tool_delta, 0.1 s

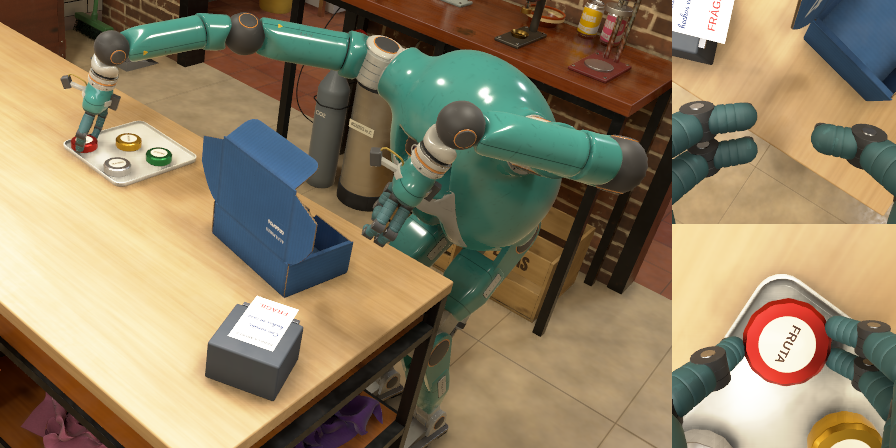R -430 887 1589, -26 96 4, 7 -2 100, 51, tips 0 -33 145, 12 34 146, -12 35 146. L 166 699 1084, -40 91 10, 15 -5 99, 31, tips 0 25 130, 12 -23 131, -12 -23 131. Base. Camera 1716, 8 54 84, 99 -15 0

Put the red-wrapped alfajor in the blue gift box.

R498500499500500500485t500506499i500496499m500494499 L500500500500500500499t500500500i500500500m500500500 B500500500
